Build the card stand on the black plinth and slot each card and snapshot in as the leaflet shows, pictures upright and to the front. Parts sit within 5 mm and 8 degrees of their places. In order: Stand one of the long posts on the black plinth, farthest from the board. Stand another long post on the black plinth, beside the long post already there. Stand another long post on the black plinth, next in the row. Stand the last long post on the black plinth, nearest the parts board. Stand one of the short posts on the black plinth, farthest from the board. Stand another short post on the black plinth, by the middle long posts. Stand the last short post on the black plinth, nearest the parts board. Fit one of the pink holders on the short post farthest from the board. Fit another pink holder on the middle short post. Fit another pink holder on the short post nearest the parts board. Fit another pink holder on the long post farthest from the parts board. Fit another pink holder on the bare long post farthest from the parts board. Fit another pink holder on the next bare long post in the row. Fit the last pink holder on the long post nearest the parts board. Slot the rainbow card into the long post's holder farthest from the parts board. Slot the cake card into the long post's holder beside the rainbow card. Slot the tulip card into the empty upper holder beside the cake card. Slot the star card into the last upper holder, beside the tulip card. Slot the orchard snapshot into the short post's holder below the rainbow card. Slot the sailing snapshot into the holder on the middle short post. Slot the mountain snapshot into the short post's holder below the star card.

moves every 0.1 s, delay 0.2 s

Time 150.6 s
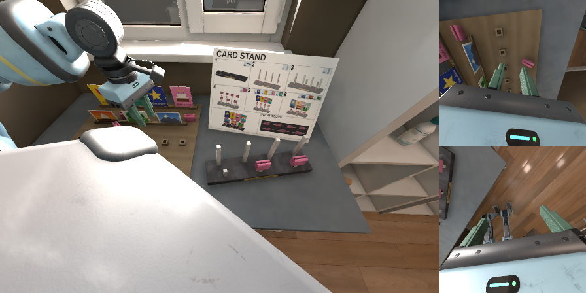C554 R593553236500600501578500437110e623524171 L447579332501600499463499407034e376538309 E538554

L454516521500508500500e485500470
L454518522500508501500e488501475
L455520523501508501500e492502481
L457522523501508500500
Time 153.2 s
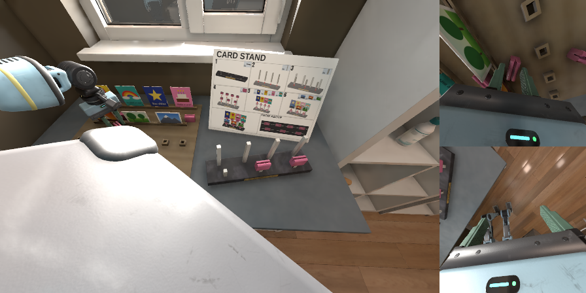C554 R593553236500600500578500437110e623524171 L396615360500600500433500426034e366540291 E538554

L500500500500500501467
hold
hold
hold
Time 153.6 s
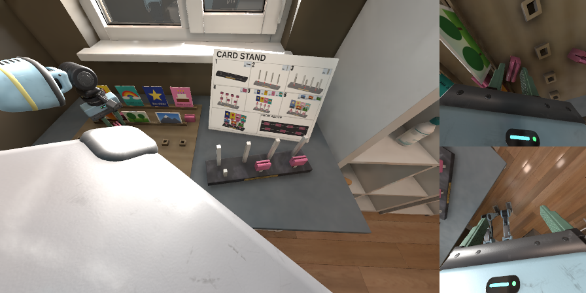C554 R593553236500600500578500437110e623524171 L395615360499600500433499426033e366540291 E538554

hold
hold
L500492500
L500483500
L500475500
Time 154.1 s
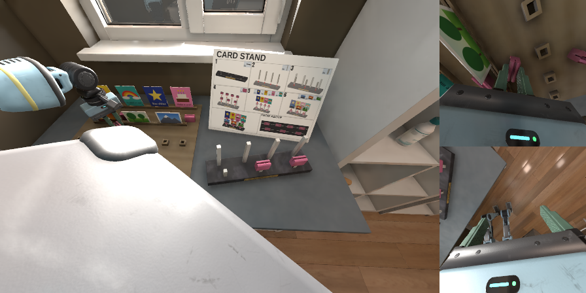C554 R593553236500600500578500437110e623524171 L396615360499600500433499426019e366540291 E538554

L502470500500499499500e498503495
L508467502500497499500
L515465504500495500500
L524463502500493501500
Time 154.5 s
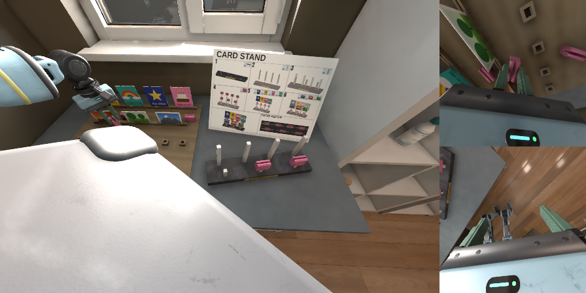C554 R593553236500600500578500437110e623524171 L396605360500600500434500425019e365540289 E538554

L532462497499492500500
L537464490499491500500
L540468484500491500500e505502511
L541473480500491500500e505503511
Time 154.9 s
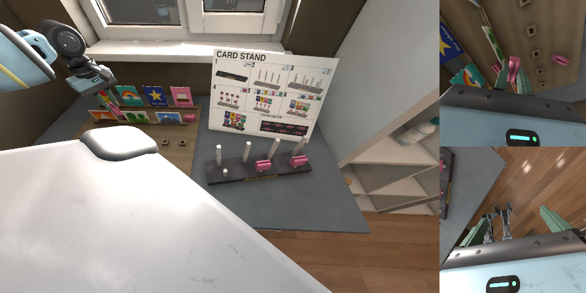C554 R593553236500600500578500437110e623524171 L408587360500600500443500418019e368539294 E538554

L541476477499492500500e507500514
L542479474499492500500e508500516
L543483472499491500500
L543487470499491499500
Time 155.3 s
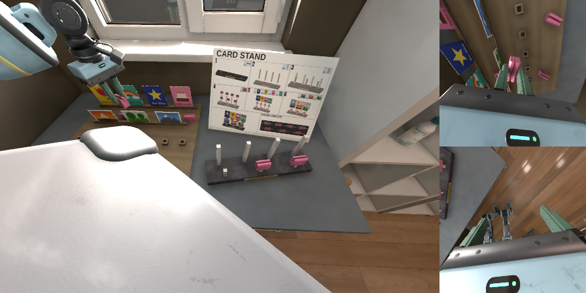C554 R593552236501600501578500437110e623524171 L425575350499600500454500411019e371539300 E538554

L543489469500491499500
L543492468500492500500
L543495468499492500500
L544497468499491499500
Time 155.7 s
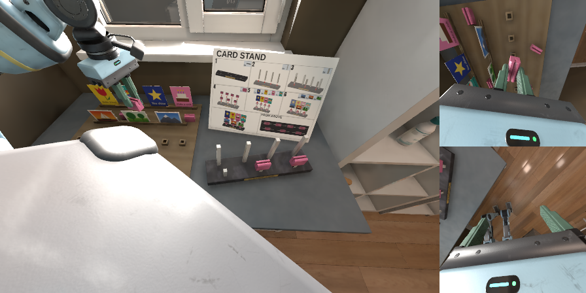C554 R593553236501600500578500437110e623524171 L444569337499600501467501406019e377538310 E538554

L544500468499491499500
Re500500499 L544503468499491500500e537495534
L544505469499491500500
L545508470500492499500
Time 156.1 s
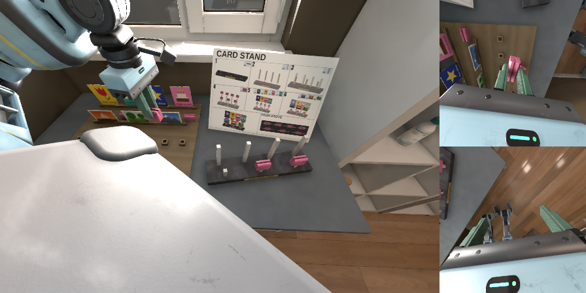C554 R593553236501600500578500437110e623524171 L460568324500600501478501402019e387537320 E538554

L545512470500492499500
L545516473499491499500
L545520476499491500500e558499521
L544524481500491500500
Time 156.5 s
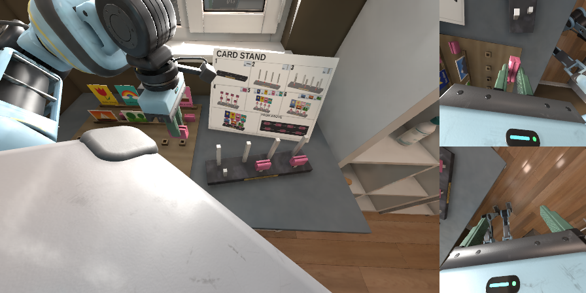C554 R593553236501600500578500437110e623524171 L479571311500600501491501400019e408535335 E538554

L542528486500491499500
L537532493500492499500
L531532500500493499500
L520526503500494499500
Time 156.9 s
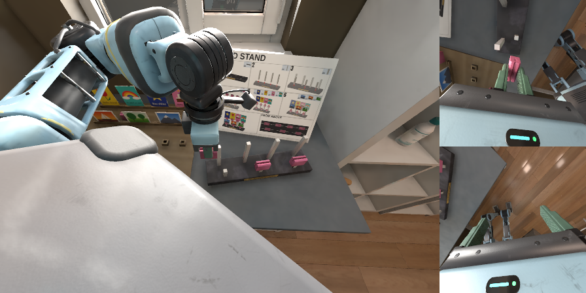C554 R593553236501600500578500437110e623524171 L498582302499600500504500400019e433538342 E538554

L510519504500496499500
L504511504
L502504502
L501501501
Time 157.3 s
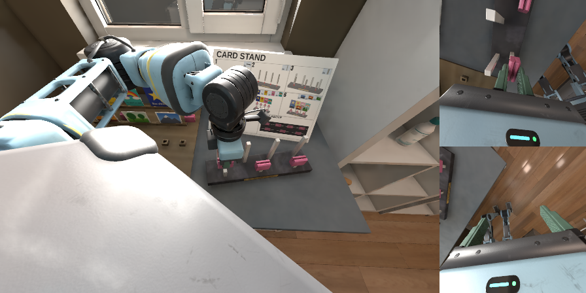C554 R593553236500600500578500437110e623524171 L507594302500600500513500401019e441545342 E538554

hold
hold
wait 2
L500507501
L499514501499501500500
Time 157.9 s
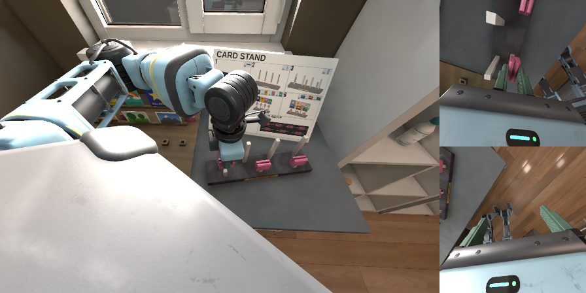C554 R593553236500600500578500437110e623524171 L508595302500600500513500401019e441545342 E538554

L499517501
L500516500
L500512500e500503500
L500509500
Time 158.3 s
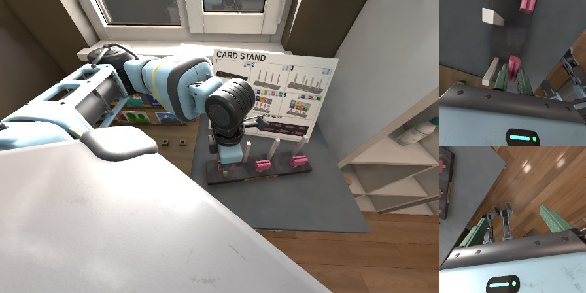C554 R593553236500600500578500437110e623524171 L507599303500600499512499401019e440548342 E538554

L500507500
L500506500
L500506500
L500506500
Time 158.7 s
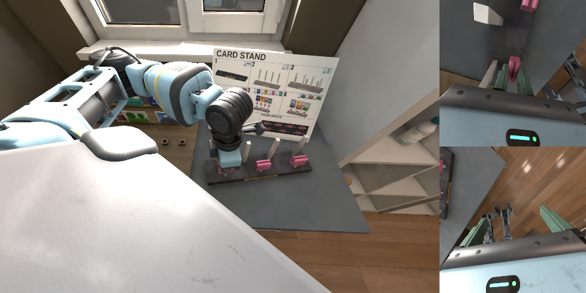C554 R593553236500600501578500437110e623524171 L507603302500600499512499401019e440549342 E538554

L500505500
L500504500
hold
hold
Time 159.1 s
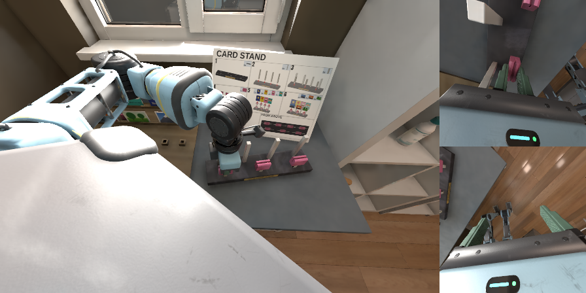C554 R593553236500600501578500437110e623524171 L507606302500600499512499401019e440550342 E538554

L500502500500500500514
hold
hold
hold
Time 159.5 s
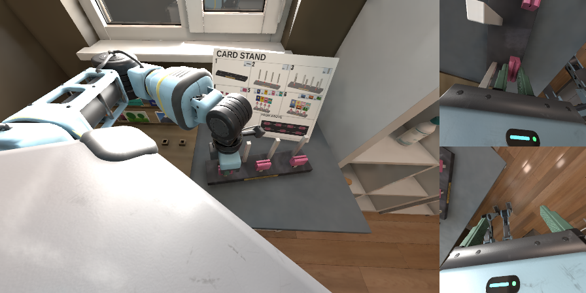C554 R593553236500600500578500437110e623524171 L507606302500600499512499401033e440550342 E538554

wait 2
L500492500
L500484499
L498480495500497500500
L496479490500493500500
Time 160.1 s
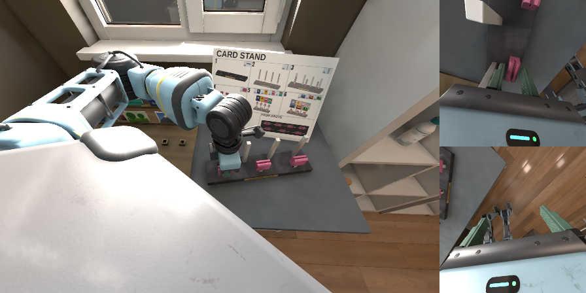C554 R593553236500600500578500437110e623524171 L507604302500600499512499401033e440549342 E538554

L491475486500489500500
L487472487500487500500
L482472500500486500500
L478474517500485500503e467484497
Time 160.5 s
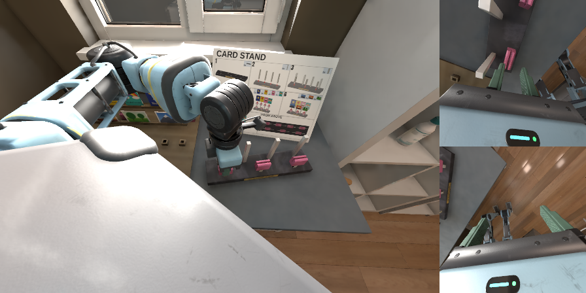C554 R593553236500600500578500437110e623524171 L505595299501600499522499402033e441545342 E538554

L478479532500483500500e458486494
L479484541500482500507
L481489545499481501500
L482493547500481501506
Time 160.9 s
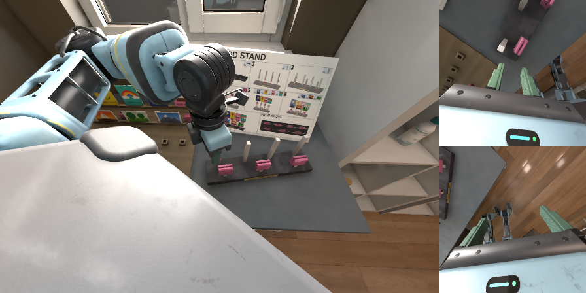C554 R593553236500600501578500437110e623524171 L497584305501600500544499410036e428539341 E538554

L483496548500482500500
L483498549500482500506
L484501549501481500500
L484504549501481500506
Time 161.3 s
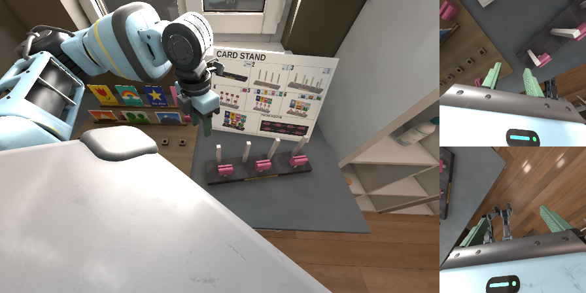C554 R593553236500600501578500437110e623524171 L488581328501600499570499428054e411539336 E538554

L485507548501482500500
L485510547500482500504e494500497
L484514546500481501500
L484517545501481500500
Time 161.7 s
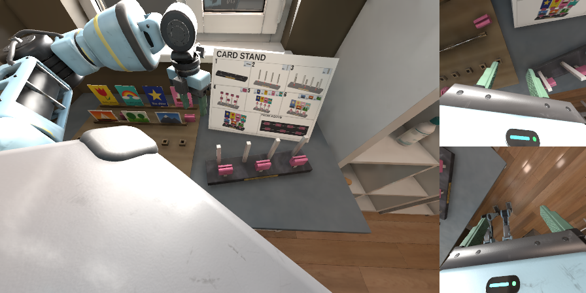C554 R593553236500600501578500437110e623524171 L482583349501600499587499451064e406540334 E538554

L485524541501481500500
L485531536501482500500
L486536525501483500500
L488537514501485500500
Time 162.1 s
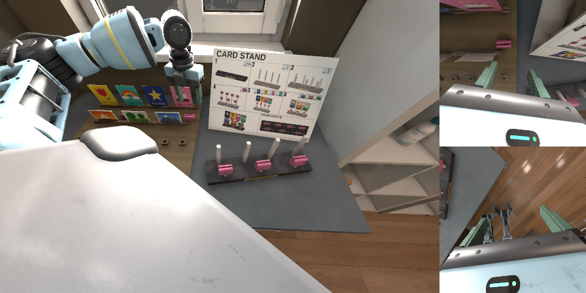C554 R593553236500600501578500437110e623524171 L475590367500600499597499474064e405542333 E538554

L493529505501489500500
L497519500500493500500
L500510498500496500500
L500504498
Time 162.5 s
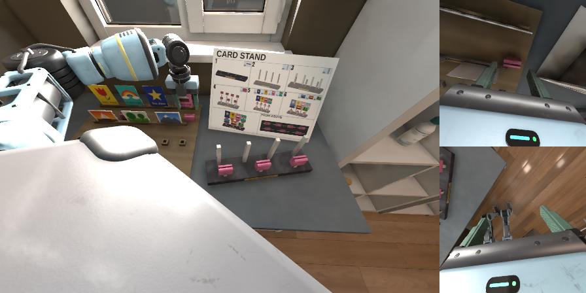C554 R593553236500600500578500437110e623524171 L470606374500600500600500497064e404546333 E538554

L500501499
hold
hold
L501505499500499500500
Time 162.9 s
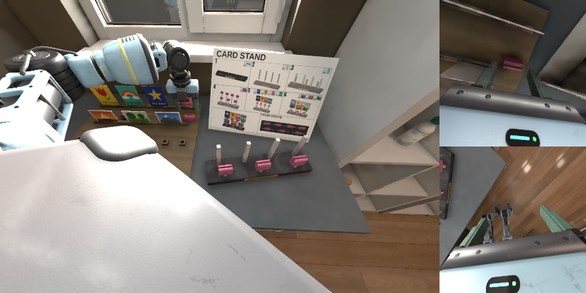C554 R593553236500600500578500437110e623524171 L470607373500600500600500500064e404546333 E538554

L501509498
L501513498
L501514499
L500513500e500500500
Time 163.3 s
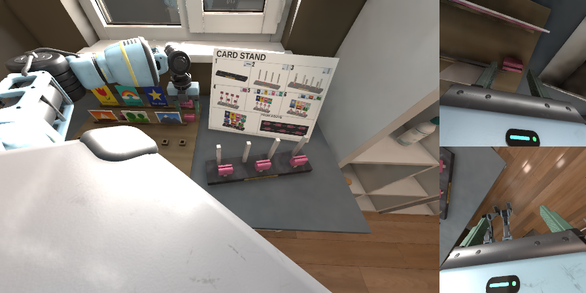C554 R593553236500600500578500437110e623524171 L470611373500600500600500500064e404547333 E538554

L500511500501500500500
L500507500
L500505500
hold
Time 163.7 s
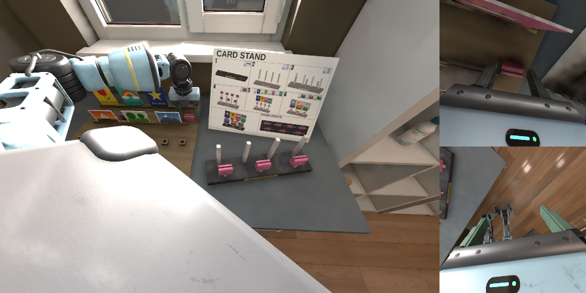C554 R593553236500600500578500437110e623524171 L470616373500600501600500500064e405548333 E538554

hold
L500500500500500500460
L500500500500500500460
L500500500500500500460
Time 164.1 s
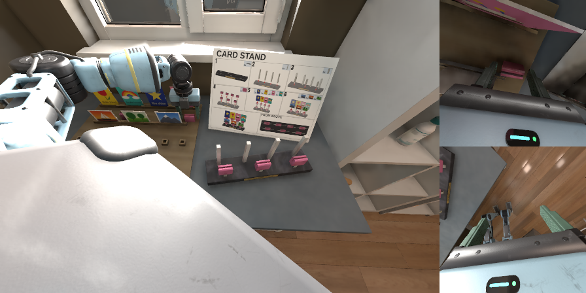C554 R593553236500600500578500437110e623524171 L470616373500600501600500500055e405548333 E538554

L500500500500500500460
L500500500500500500490
L500500500500500500490
L500500500500500500490
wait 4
L500492500
L500482500
L500470499
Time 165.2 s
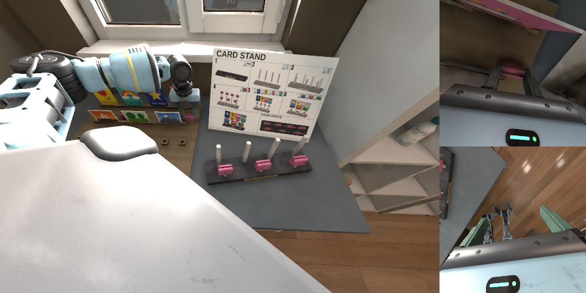C554 R593553236500600500578500437110e623524171 L470616373500600501600500500044e405548333 E538554

L500463499
L502463500
L506467500
L518470499499499500500
